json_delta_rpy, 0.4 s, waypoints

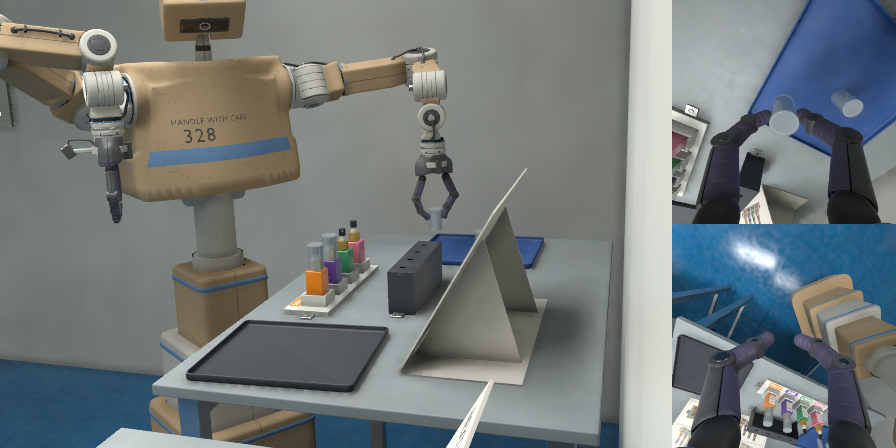R 269 -325 1071, 0 0 -100, -92 40 0, 23, tips 0 -20 146, 0 20 146. L 314 440 956, 1 1 -100, 35 94 1, 26, tips 0 22 146, 0 -21 146. Base. Camera 1752 -806 1357, -81 54 -21, 56 83 -5

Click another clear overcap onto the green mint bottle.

{"right": {"position": {"x": 0.1, "y": -0.9, "z": -0.3}, "index": {"index_x": 0.0, "index_y": -0.1, "index_z": 0.1}}, "left": {"position": {"x": 22.6, "y": -142.9, "z": 51.2}, "rotation": {"roll": -0.3, "pitch": 0.4, "yaw": 0.0}, "grip": 0.09, "thumb": {"thumb_x": 0.0, "thumb_y": -11.9, "thumb_z": -4.2}, "index": {"index_x": 0.0, "index_y": 17.7, "index_z": -6.5}}, "base": {"forward": -0.1, "left": 0.0, "turn_left": 0.0}}
